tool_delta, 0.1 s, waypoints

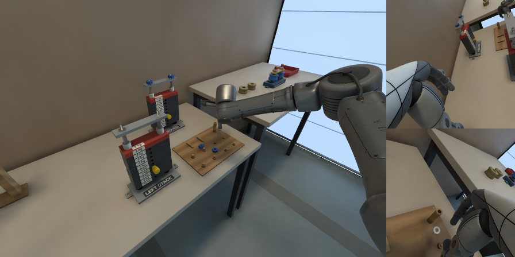R 138 476 687, 0 100 -1, 26 1 96, 17, tips 16 27 122, 18 74 124, 7 47 80, -11 43 71. L -500 200 305, 0 100 -1, -24 0 -97, 62, tips 12 -12 134, 26 -90 135, 7 -90 135, -11 -43 71. Base. Head -11 36. Camera 572, 0 59 81, 100 0 0

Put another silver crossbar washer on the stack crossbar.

R482529540499500507501t500500500i500500500m500500500r500500500 L500500500500500498499t499500500i500500500m499498500r500500500 B500500500 E499500
